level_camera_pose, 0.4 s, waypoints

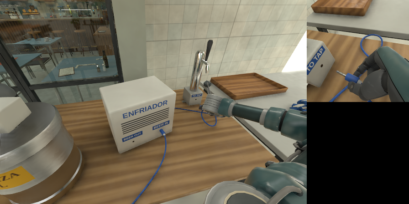R 289 477 594, -29 74 60, 95 14 28, 5, tips 19 32 125, 16 59 126, 7 45 63, -10 43 56, -22 42 51. Base. Head -44 36. Camera 525, 0 59 81, 100 0 0
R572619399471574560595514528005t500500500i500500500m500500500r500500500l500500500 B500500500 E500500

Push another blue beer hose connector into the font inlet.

R573619407463574556590514541000t499520493i503481493r500499500l501499501
